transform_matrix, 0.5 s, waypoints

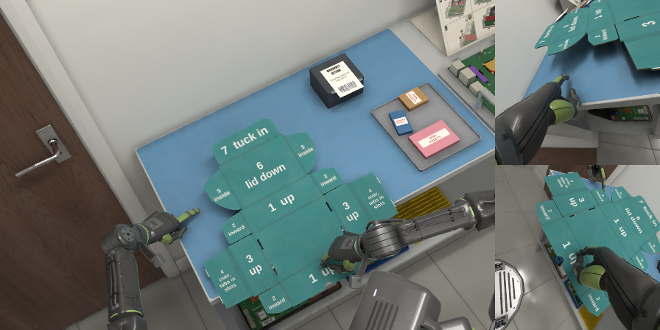R 358 -6 857, -11 -12 -99, 69 70 -16, 0, tips 33 78 95, 29 109 122, 5 40 64, -10 37 59, -22 38 55. L 566 409 837, 5 -6 -100, -66 75 -8, 0, tips 31 -83 89, 27 -143 97, 5 -40 64, -10 -38 59, -21 -38 54. Base. Camera -195 181 2231, 56 -1 -83, -20 -97 -13
right matrix: -0.715 0.691 -0.107 0.358 0.699 0.705 -0.121 -0.006 -0.008 -0.161 -0.987 0.857; gripper: 0.000; thumb: 0.033 0.078 0.095; index: 0.029 0.109 0.122; middle: 0.005 0.040 0.064; ring: -0.010 0.037 0.059; little: -0.022 0.038 0.055
left matrix: -0.752 -0.657 0.050 0.566 -0.659 0.750 -0.057 0.409 0.000 -0.076 -0.997 0.837; gripper: 0.000; thumb: 0.031 -0.083 0.089; index: 0.027 -0.143 0.097; middle: 0.005 -0.040 0.064; ring: -0.010 -0.038 0.059; little: -0.021 -0.038 0.054
base: 0.000 0.000 0.000

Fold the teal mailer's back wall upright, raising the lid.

right matrix: -0.714 0.692 -0.108 0.359 0.700 0.704 -0.122 -0.005 -0.008 -0.163 -0.987 0.852; thumb: 0.033 0.078 0.094; index: 0.029 0.110 0.121; ring: -0.010 0.038 0.059
left matrix: -0.751 -0.659 0.045 0.565 -0.660 0.749 -0.055 0.409 0.003 -0.071 -0.997 0.837
base: 0.001 -0.001 0.000
